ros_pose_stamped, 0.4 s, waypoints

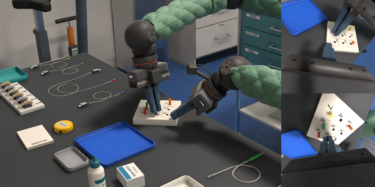R 673 -645 841, 3 26 -97, -99 12 0, 5. L 656 -580 835, 42 -65 -64, -84 -55 0, 0. Camera 1460 252 1437, -58 -70 -42, -75 65 -6
right_pose: {position: {x: 0.6735, y: -0.6448, z: 0.8406}, orientation: {x: -0.657, y: 0.743, z: 0.088, w: 0.096}}
right_gripper: {position: 0.0050}
left_pose: {position: {x: 0.6565, y: -0.5803, z: 0.8352}, orientation: {x: 0.795, y: -0.432, z: 0.376, w: 0.202}}
left_gripper: {position: 0.0000}

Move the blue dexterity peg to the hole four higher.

right_pose: {position: {x: 0.6736, y: -0.6452, z: 0.8386}, orientation: {x: -0.657, y: 0.742, z: 0.087, w: 0.100}}
right_gripper: {position: 0.0150}
left_pose: {position: {x: 0.6569, y: -0.5805, z: 0.8304}, orientation: {x: 0.797, y: -0.433, z: 0.372, w: 0.200}}
left_gripper: {position: 0.0001}
